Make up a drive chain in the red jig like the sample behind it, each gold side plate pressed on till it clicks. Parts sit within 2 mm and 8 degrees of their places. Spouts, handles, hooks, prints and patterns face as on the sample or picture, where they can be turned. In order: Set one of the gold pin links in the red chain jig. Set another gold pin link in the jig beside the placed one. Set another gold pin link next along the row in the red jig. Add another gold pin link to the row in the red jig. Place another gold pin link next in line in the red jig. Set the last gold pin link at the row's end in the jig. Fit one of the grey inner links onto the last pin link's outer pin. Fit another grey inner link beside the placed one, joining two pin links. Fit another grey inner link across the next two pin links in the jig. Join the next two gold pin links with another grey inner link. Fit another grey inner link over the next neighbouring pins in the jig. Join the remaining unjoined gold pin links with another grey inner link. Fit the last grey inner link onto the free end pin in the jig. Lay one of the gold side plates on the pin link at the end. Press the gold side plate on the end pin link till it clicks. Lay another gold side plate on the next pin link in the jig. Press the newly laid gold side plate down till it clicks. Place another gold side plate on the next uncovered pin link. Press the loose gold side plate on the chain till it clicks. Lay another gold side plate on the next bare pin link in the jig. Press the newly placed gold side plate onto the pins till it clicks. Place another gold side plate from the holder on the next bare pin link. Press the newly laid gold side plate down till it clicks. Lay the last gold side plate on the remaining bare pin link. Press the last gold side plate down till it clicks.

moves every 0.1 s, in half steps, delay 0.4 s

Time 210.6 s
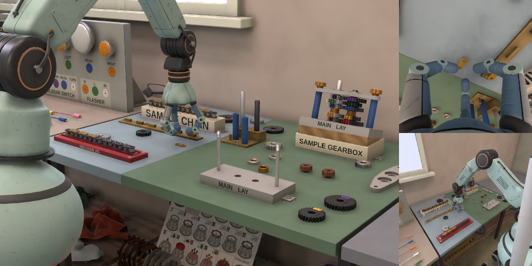C516 R483613634500600500564500577030t500477632i520512632m480511633e452488582

R502522497
R500514500
hold
hold
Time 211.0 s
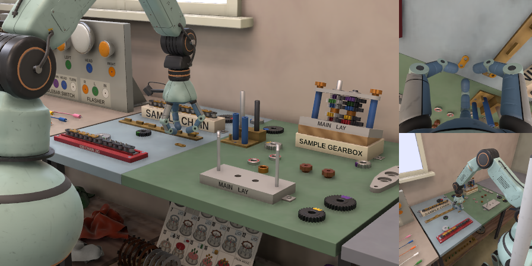C516 R483612633500600500567500574030t500477632i520512632m480511633e452487581

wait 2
R500514500
R500526500
R500530500
R500526500
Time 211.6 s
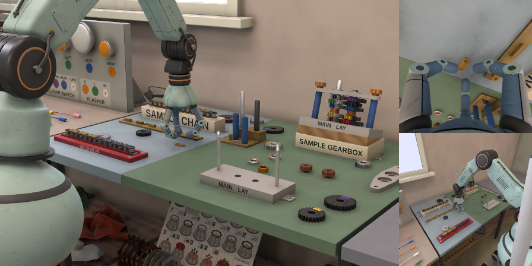C516 R484615633500600500568500574030t500477632i520512632m480511633e452489582

R500518500
R500506500
hold
hold
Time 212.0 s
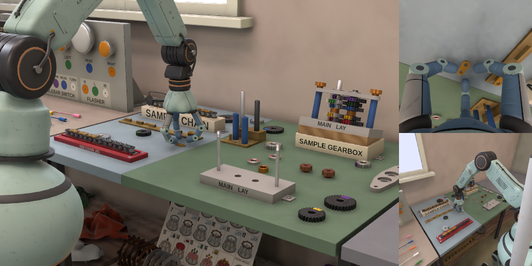C516 R484619633500600500567500574030t500477632i520512632m480511633e454492584

Rt500505500i496497500m504498500
hold
Rm504498500
Rt500503500i496498500m504498500
Rt500503501i496498501m504498501
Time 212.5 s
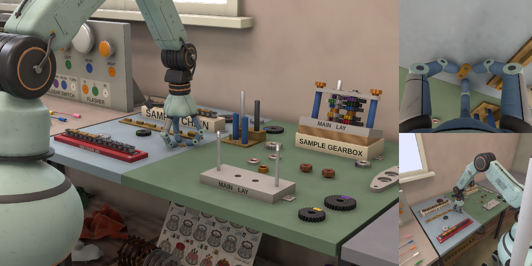C516 R484621633500600500568500574030t500477632i520512632m480511632e454493585

Rt500498500i499500500m501500500
Rt500501498i497498497m504498497
Rt500503497i494496495m506496495
Rt500505497i493496495m507496495
